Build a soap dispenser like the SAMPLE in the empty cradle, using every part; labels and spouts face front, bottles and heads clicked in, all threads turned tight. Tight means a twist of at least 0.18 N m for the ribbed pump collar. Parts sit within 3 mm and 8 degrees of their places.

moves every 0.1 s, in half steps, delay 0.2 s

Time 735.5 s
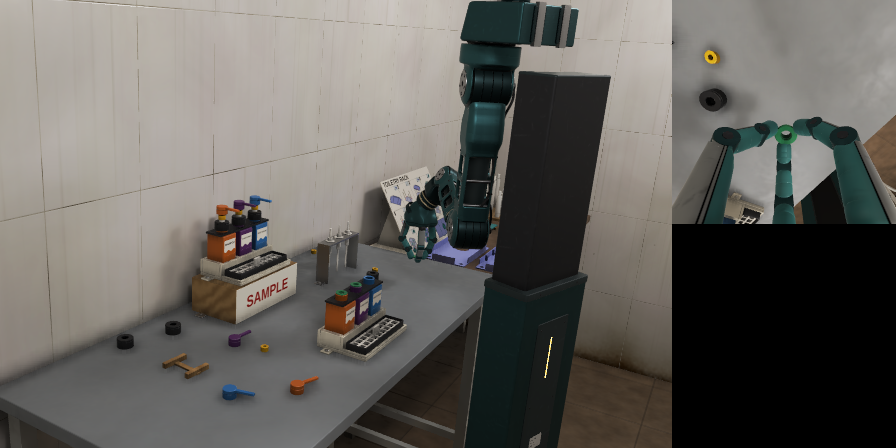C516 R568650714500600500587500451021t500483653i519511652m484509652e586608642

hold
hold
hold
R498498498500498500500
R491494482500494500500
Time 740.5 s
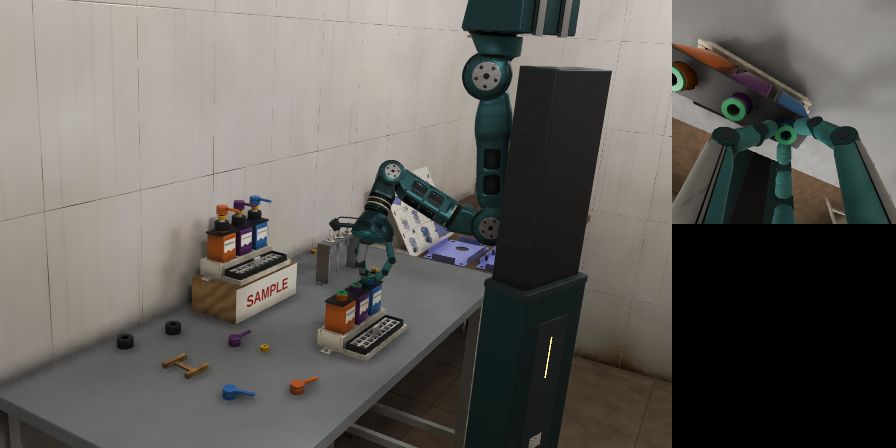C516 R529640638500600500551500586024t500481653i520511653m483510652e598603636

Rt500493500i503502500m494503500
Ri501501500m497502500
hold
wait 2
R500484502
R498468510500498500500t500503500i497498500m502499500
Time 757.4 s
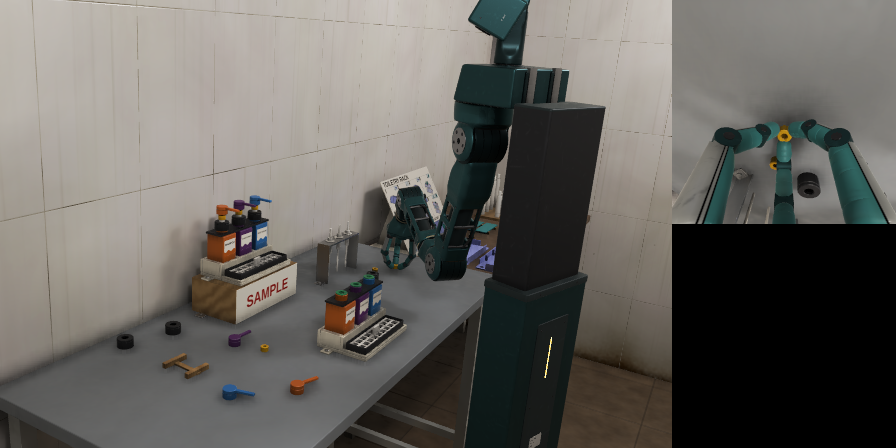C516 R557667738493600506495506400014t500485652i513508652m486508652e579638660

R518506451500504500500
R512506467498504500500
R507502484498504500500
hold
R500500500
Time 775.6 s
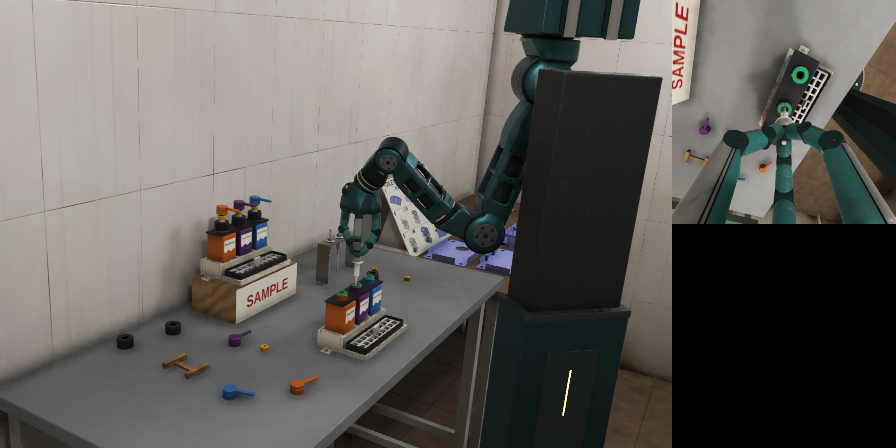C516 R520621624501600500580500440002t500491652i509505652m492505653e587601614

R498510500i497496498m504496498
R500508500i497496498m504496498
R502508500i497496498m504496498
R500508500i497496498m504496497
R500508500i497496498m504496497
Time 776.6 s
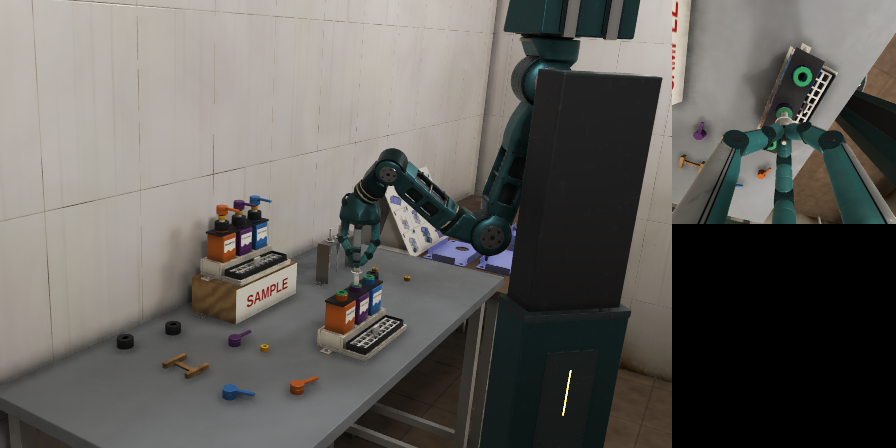C516 R520626624500600500580500440002t500491652i509505652m492505653e591602614

R500512500i497496498m503496498
R500526500i497496498m503496498
R500532500i497496498m504496498
R502530500t500503499i498497499m503497499
R502518500t500501499i499499499m501499499
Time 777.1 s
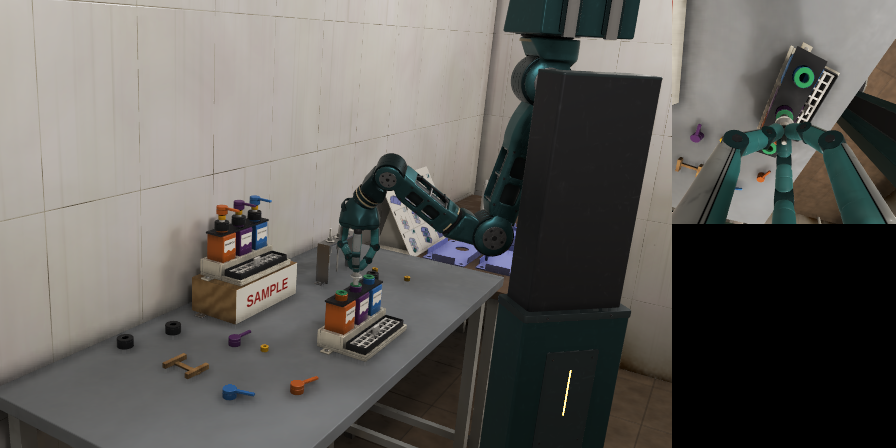C516 R520630624500600500580500440002t500491652i509505652m492505653e592602614

Rt500499500i501500500m499500500
Rt500499500
Rt500498500i502501500m498501500
Rt500497500i502501500m498501500
Rt500495500i505503500m495503500
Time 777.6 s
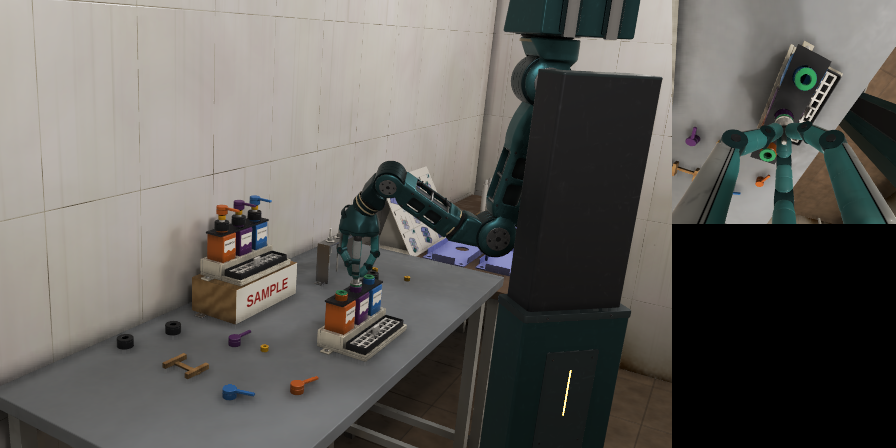C516 R520633624500600500580500440005t500489653i510506652m491505653e594603614

Rt500495500m495503500
hold
Rt500498500m498501499
hold
hold
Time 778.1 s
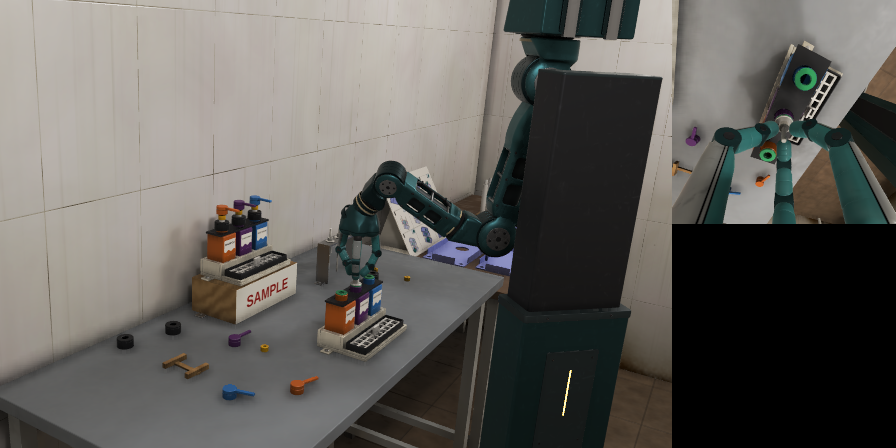C516 R520633624500600500580500440017t500483653i515508652m486508653e594603614

hold
R500486500
R500470502
R503456518500504500500
R506452538500510500500t500497500i502501500m497502500
R513468571500518500500t500492500i507504500m492504500
R517488599500524500500t500487500i512507500m488507500
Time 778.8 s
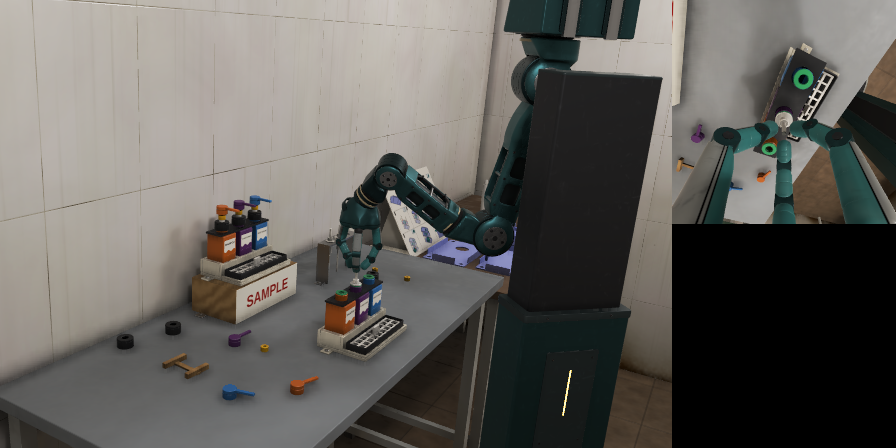C516 R520627625500600500579500439017t500483653i515509652m485508652e592602614

R522502615500528500500t500487500i512507500m488507500
R522506619500528500500
R522512617500526498500
R520520615502526498500
R521536613502524500500
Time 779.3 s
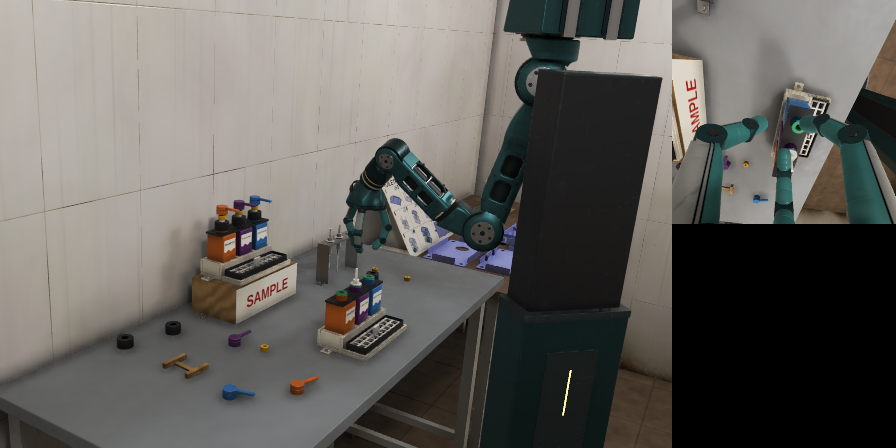C516 R525624651500600499564500423046t500468653i527516652m473516652e590601620

R521548609502520500500
R521554609502518500500
R519556609502518500500
R519556607502516500500
R519556607504514500500
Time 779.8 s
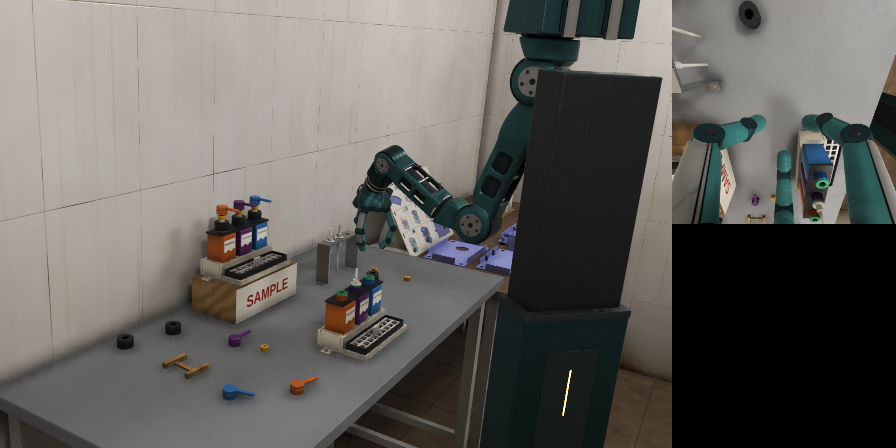C516 R531634681500600499547499412050t500467653i528516652m471517652e588600629

R519558607504514502500
R517558605502512502500
R516560589502510500500
R513562571
R506554540502502500500
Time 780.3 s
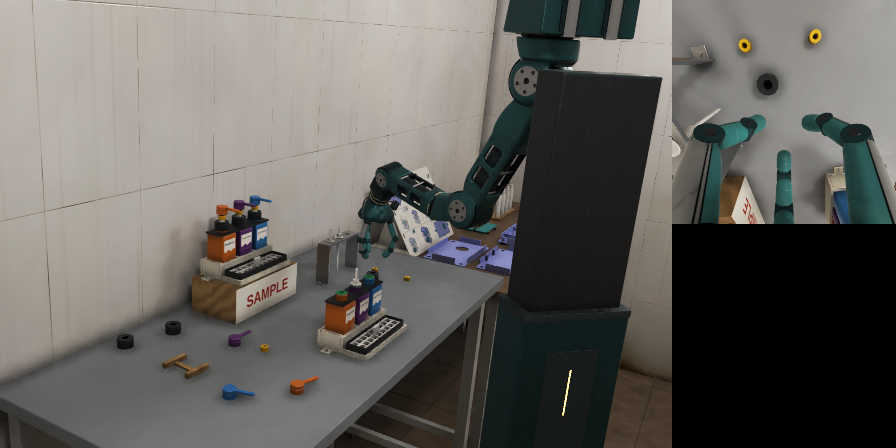C516 R536649709500600499535499406050t500467653i528516652m471517652e585595643

R501538516
R498520502
R498506498
hold
hold
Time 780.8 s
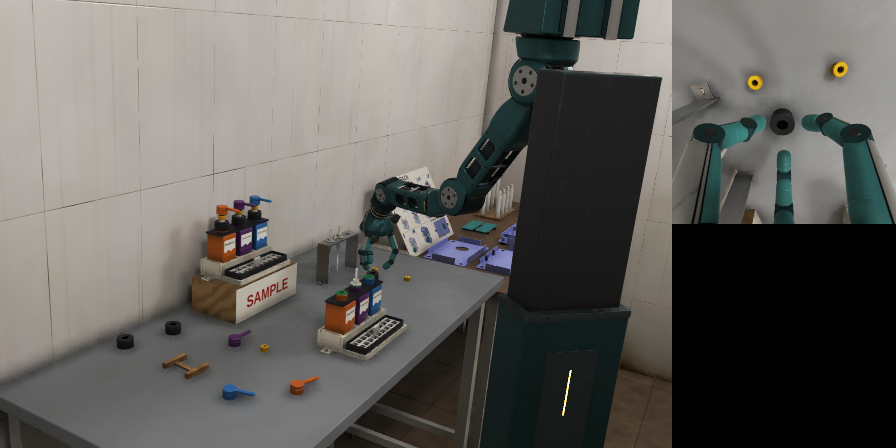C516 R538661720500600499532499405050t500467653i528516652m471517652e582591651

R500518502
R498536502
R498538502
R500528500
R500516500
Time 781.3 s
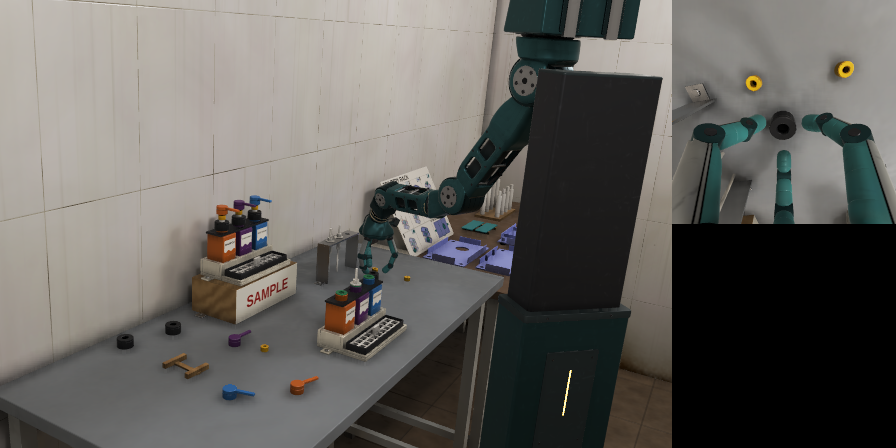C516 R538664720500600499532499405050t500467653i529516652m471517652e581590652

hold
hold
Rt500503500i498499500m502499500
Rt500505500i496498500m504498500
Rt500505500
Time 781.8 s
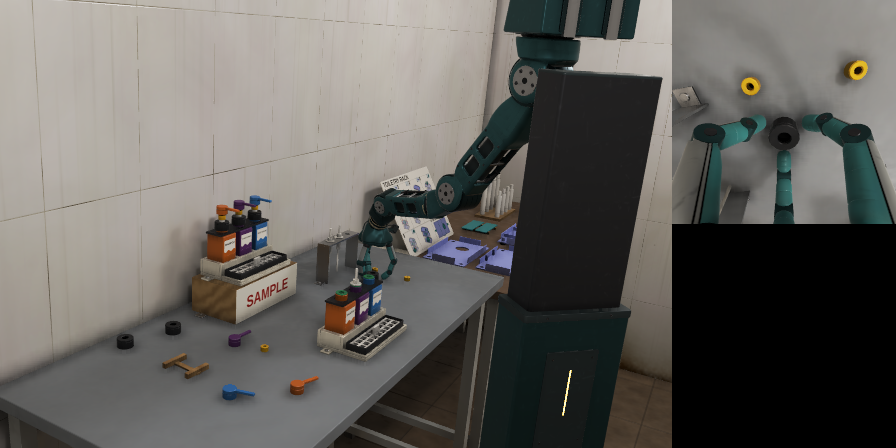C516 R538668720500600499532499405050t500467653i528516652m471517652e580589653

Rt500505500i496498500m504498500
Rt500505500i496498500m504498500
Rt500505500i496498500
Rt500505500i496498500m504498500
Rt500505500i496498500m504498500
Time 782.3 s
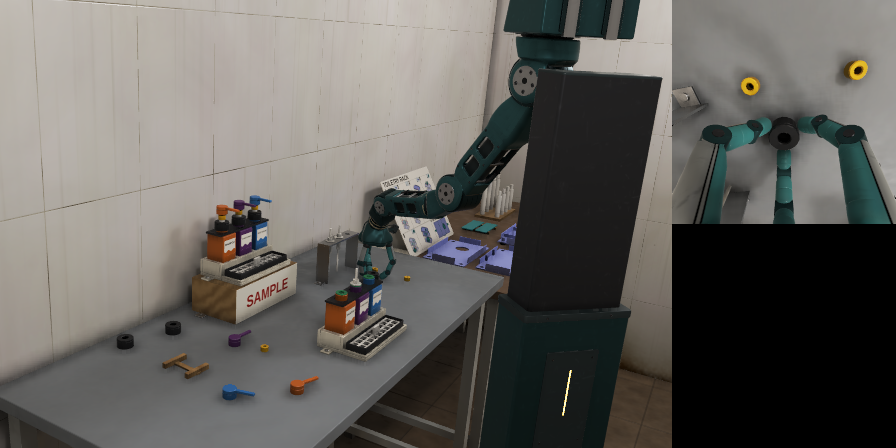C516 R538668720500600499532499405036t500475653i523513652m476514652e580589653

Rt500501500i499499500m501500500
Rt500505498i494496497m505497498
Rt500509495i488493494m511494495
Rt500512495i486492493m514492494
hold
Rt500510496
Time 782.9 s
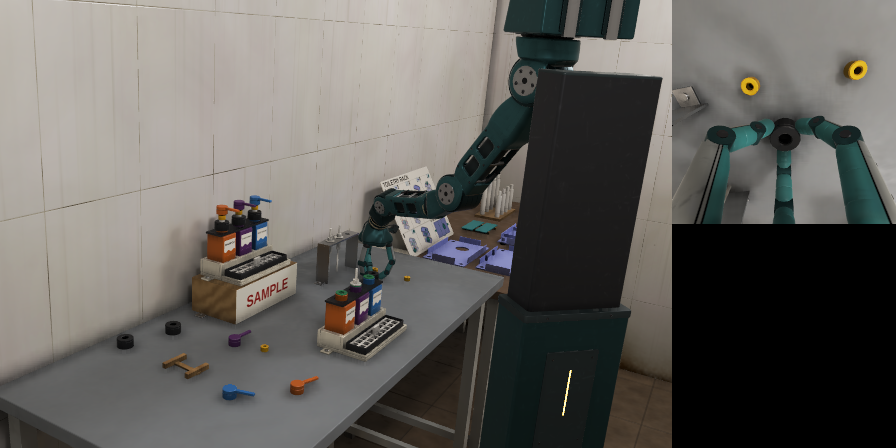C516 R538668720500600499532499405031t500478652i521512652m478513652e580589653

Rm513493494
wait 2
R500484496
R499466486
R492446460500494500500
R487434431500488500500
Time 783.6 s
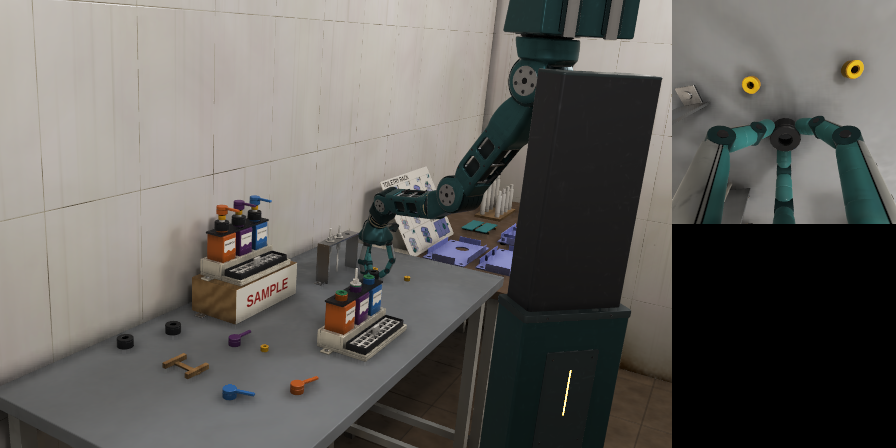C516 R538666719500600500532500405030t500479652i521512652m479512652e581590652

R485430405500484500500
R481432391500482500500
R479436387498480500500
R480440385498478500500
R478446381498474498500
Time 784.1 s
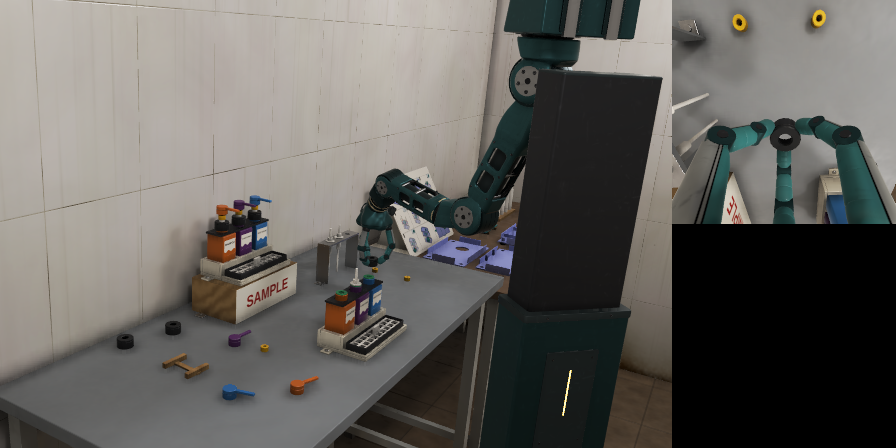C516 R534649697500600501544501410030t500479652i521512652m479512652e587598636

R478452379498472498500
R478454379498470500500
R478452377498468500500
R478452379496466500500
R478452377496464498500
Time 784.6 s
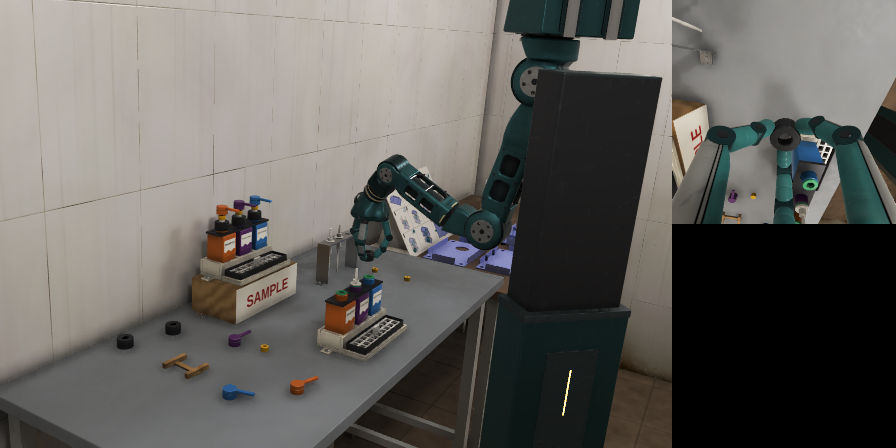C516 R528635666499600501564501424030t500479652i521512652m479512652e593602623

R476454379498464498500
R476456381498464500500
R479470393498466500500
R484488413498472500500
R489510445498484500500
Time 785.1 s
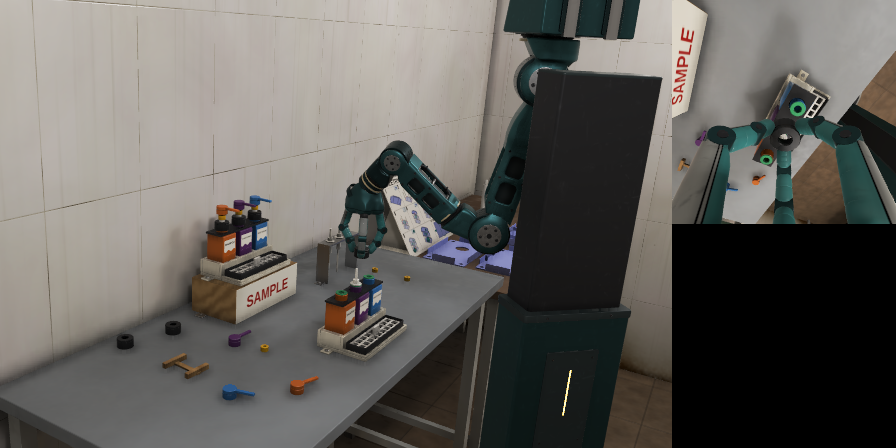C516 R522622634499600501585501448030t500479652i521512652m479512652e592602617

R495522476498492500500
R498518494
R500508500498500500500
hold
hold
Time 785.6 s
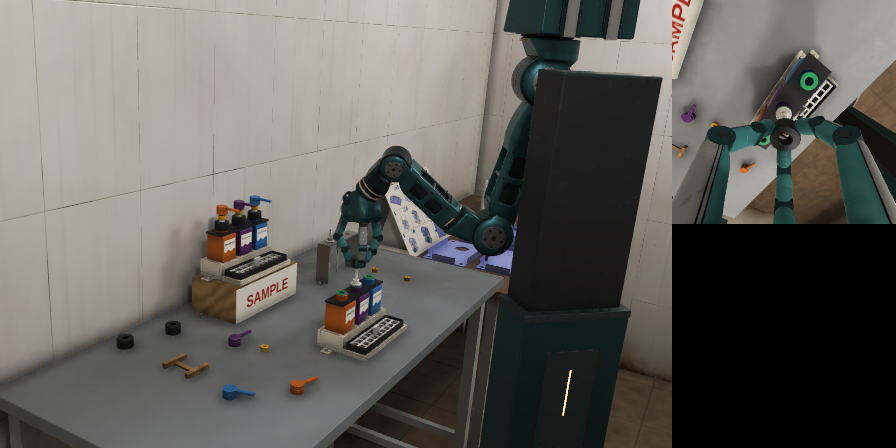C516 R520625624500600500591500458030t500479652i521512652m479512652e592602615

R498506502
R496516502
R498530502
R500538500
R500540500
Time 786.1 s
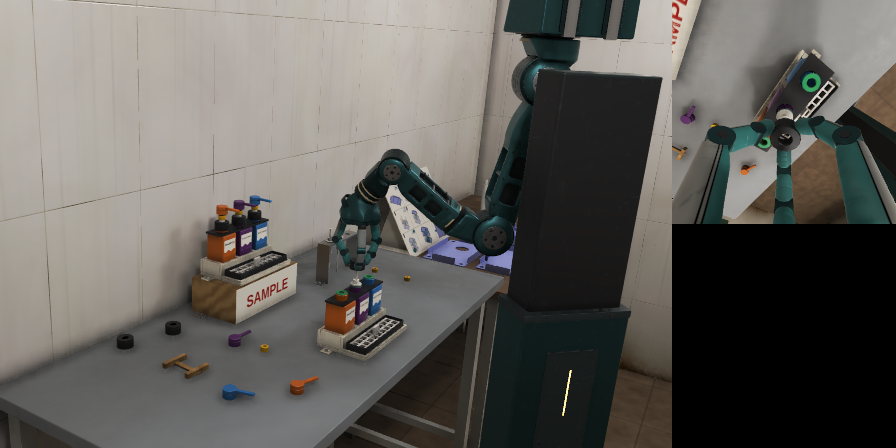C516 R520627624500600500591500457030t500479652i521512652m479512652e593602615

R500538500i486493494m514493494
R500532500i486493494m514493494
R500524500i486493494m514493494
Ri486493494m514494494
R500504500i486493494m514494494
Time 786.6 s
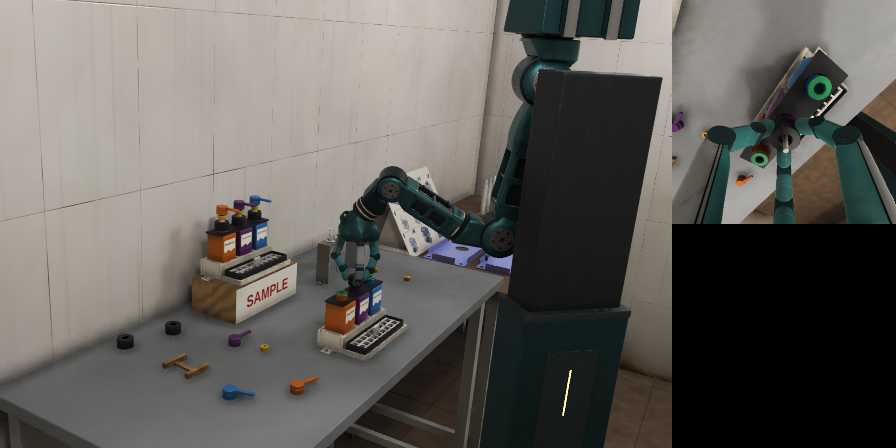C516 R520637624500600500591500458030t500479652i521512652m479512652e597603615

Ri486493494m514494494
Ri486493494m514494494
R500502500500508500500i486493494m514494494
R500502500500544500500i486494494m514494494
R500502498500584498500i486493494m514494494
R500502498500604498500i486494494m514494494
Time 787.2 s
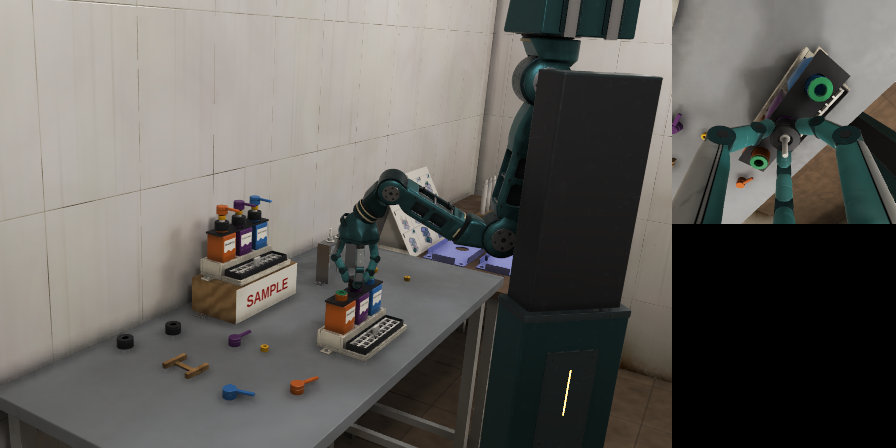C516 R520638624500600500590500456030t500479652i521512652m479512652e598603615

R500502498500610500500i486494494m513494494
R498502498500610500500i486494494m513494494
R498502498500604500500t500507497i490495496m510496496
R498502498500568498500t500503499i496498499m503499499
R496502498500520498500t500499500i501500500m499500500
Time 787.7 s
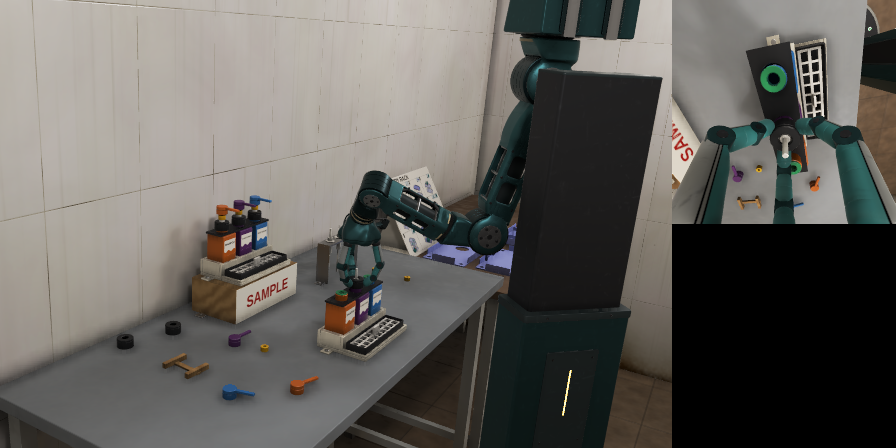C516 R520638625499600499522500403030t500478652i521512652m479512652e587601613

R498500498500458500500t500499500m499501500
R498500498500408500500t500498500i501501500m498501500
R500500498500384500500t500498500i501501500m498501500
R500498500500380502500t500501500i499500500m501499501
R502498502500382502500t500501500m503498501
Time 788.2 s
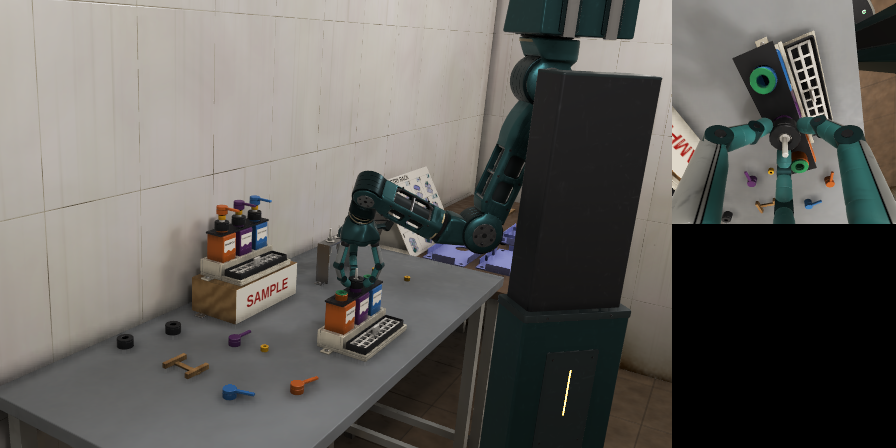C516 R520638624500600499526499403035t500475653i523513652m478513652e587601612

R500500502500390502500i499500500
R500500500500430502500m505497500
R500500500500482502500t500504499i496498499m504498499
R502500500500544500500t500508497i491495496m509495495
R502500502500592500500t500510496i487493495m512493494
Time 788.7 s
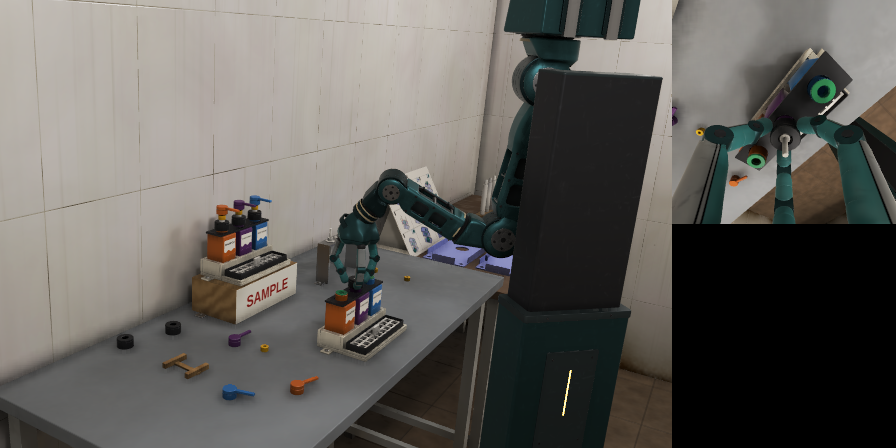C516 R520638624500600500594500466034t500475653i523513653m478512653e598603615

R500500502500614500500t500508497i490494496m510494495
R500500500500618500500t500509496i489494495m511493494
R500500500500620500500t500510496i488493495m513492494
R500500500500610500500t500508497i490494496m510494495
R500498498500570498500t500502499i497498499m503498499
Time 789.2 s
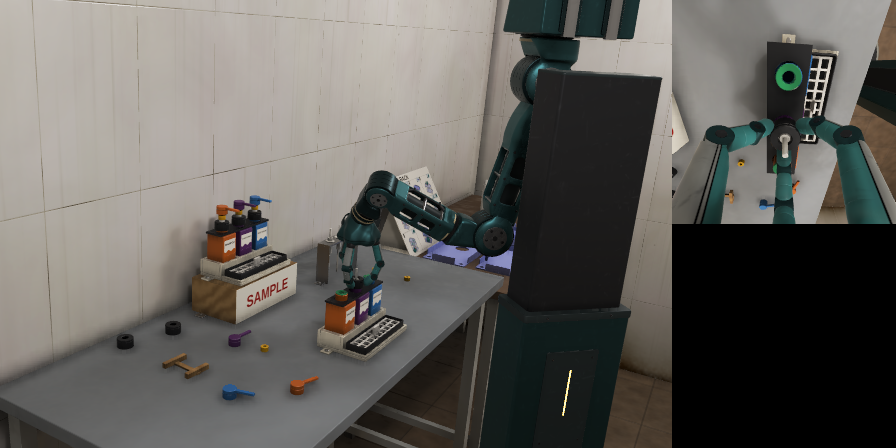C516 R520638624500600499544500410031t500477652i522512652m480512652e590602613

R500498498500520498500t500499500i501500500m499500500
R500500498500456500500t500499500i501501500m499501500
R500500498500406500500t500498500i501501500m498501500
R500500500500384500500t500498500i502501500m498501500
R500500500500382502500t500501500i498499500m503499500
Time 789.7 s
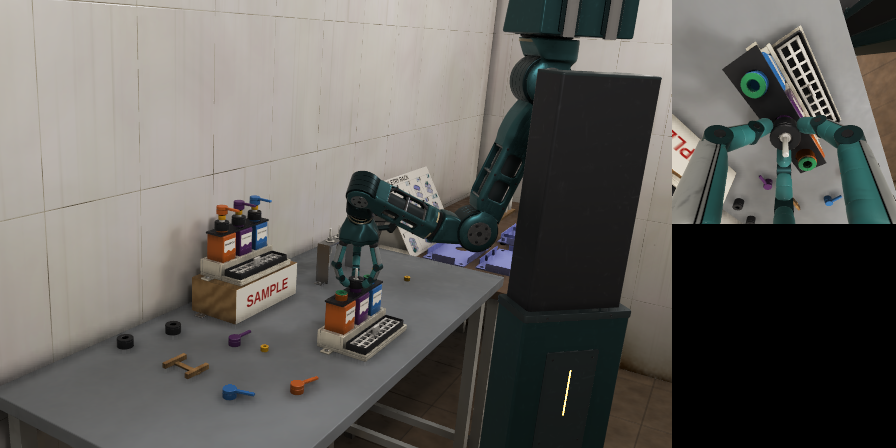C516 R520638624500600500506500400034t500476652i523513652m479512652e584600612

R500500502500382502500t500501500i496498500m504498500
R500498502500390502500t500500501
R500498502500430502500t500501500i499500500m501499500
R500500502500482502500t500505498i495497497m506496497
R500502500498544500500t500509496i489494495m512493494
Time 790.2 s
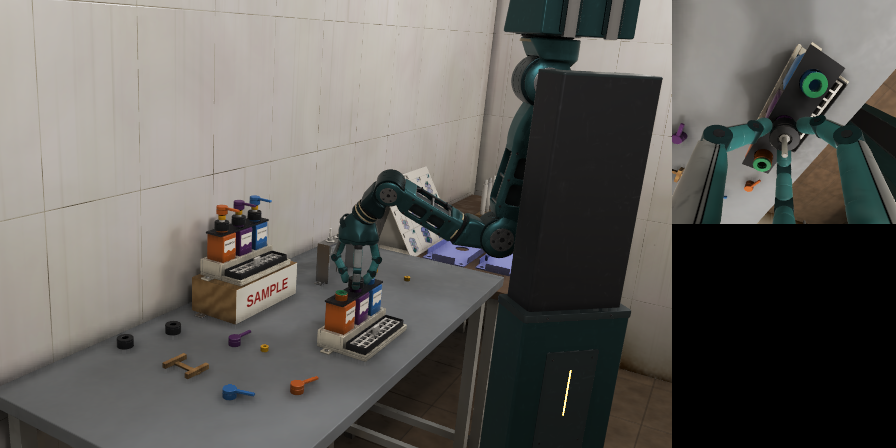C516 R520638624501600500590499456034t500475653i522513653m479512653e597603615

R500502500498592500500t500509496i488493494m513492493
R500500500500614500500t500507497i490494496m511494495
R500500500502618500500t500508497i489494496m512493495
R500500500500618500500t500509497i488493495m513492494
R498498500500610500500t500508497i490494496m511494495
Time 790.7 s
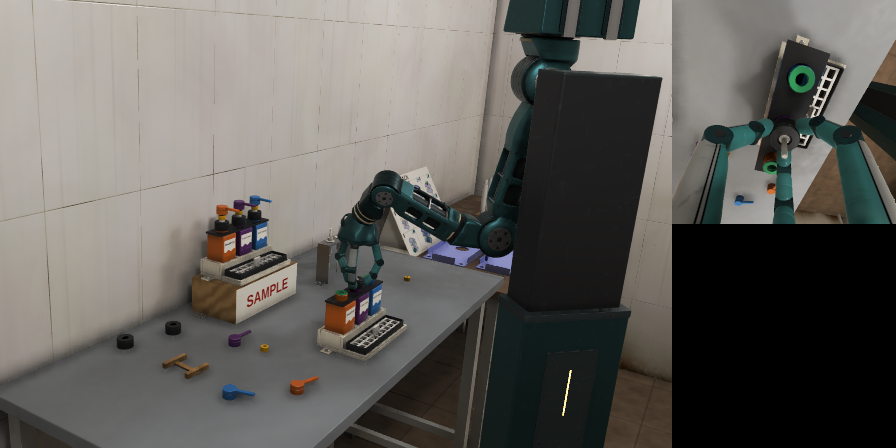C516 R520638624500600499563499422031t500477652i521512652m480512652e593602614

R498498500500572498500t500503499i497498499m504498499
R498498500500520498500t500499500i501500500m499500500
R500500500500456500500t500498500i501501500m499501500
R500500500500406500500t500498500i501501500m498501500
R502500500500384500500t500497500i501501500m497502500
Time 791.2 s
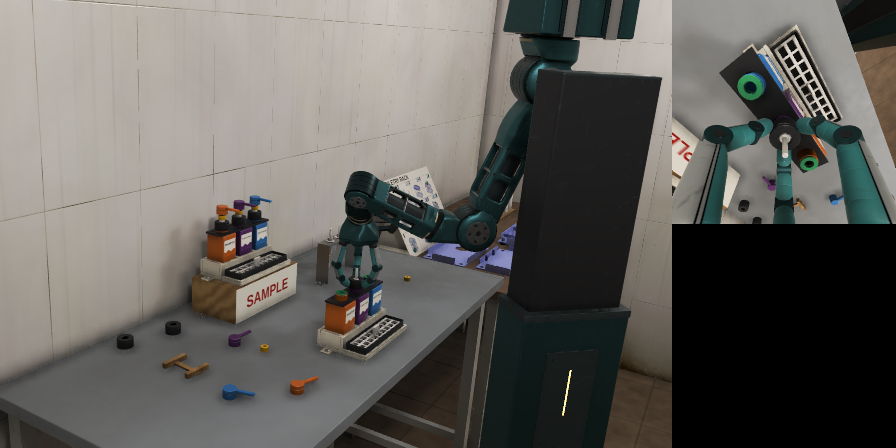C516 R520638624500600500494500400032t500476652i522513652m479512653e582599612

R502500500500382502500t500499500i497498500m503498500
R500500500500380502500i499500500m505497500
R500500500500388502500t500499500m505497500
R498498502500430502500t500501500i497498499m503498499
R500500502500482502500t500506498i491495496m508496495
